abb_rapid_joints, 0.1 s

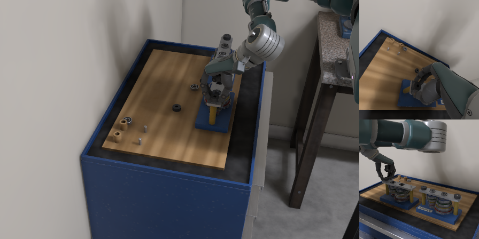R joints 80 34 -98 133 40 -105 116, 421 -44 127, 3 -1 -100, 95 -32 3, 21, tips 15 28 125, 24 64 125, 5 64 125, -10 43 56, -22 42 51. Torso joints 862. Base. Camera 334 950 831, 14 -77 -62, -98 -21 3
MoveAbsJ [79.6,33.9,-97.9,133.2,39.8,-104.7,116.0], vmax, fine, tool0;
g_MoveTo 20.9;
Set_thumb [14.6,28.0,124.8];
Set_index [24.3,63.9,125.4];
Set_middle [5.4,64.0,125.2];
Set_ring [-10.0,43.3,55.7];
Set_little [-21.8,41.6,50.6];
Set_torso [862.3];
Set_base [0.0,0.0,0.0];

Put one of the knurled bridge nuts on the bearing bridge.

MoveAbsJ [82.4,44.3,-101.3,136.9,35.0,-82.8,92.3], vmax, fine, tool0;
g_MoveTo 23.8;
Set_thumb [14.7,25.4,124.8];
Set_index [24.2,65.1,125.3];
Set_middle [5.5,66.0,125.1];
Set_ring [-10.1,43.5,55.6];
Set_little [-21.1,40.8,51.3];
Set_base [0.0,-0.1,0.0];
